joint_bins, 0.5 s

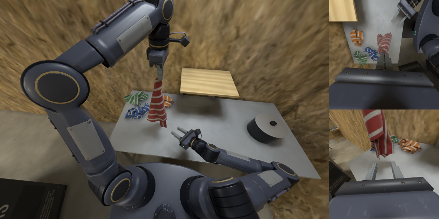R joints 68 92 60 144 9 -35 61, 366 -17 174, 58 76 -30, 77 -63 -12, 41. L joints -22 26 17 61 -24 106 119, 448 85 502, 0 0 -100, -100 8 0, 2. Torso joints 584. Base. Head 8 52. Camera 46 9 791, 61 9 -79, 14 -99 0

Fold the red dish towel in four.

94 146 135 129 131 80 142 83 128 128 128 128 128 128 128 6 128 128 128 128 128 128
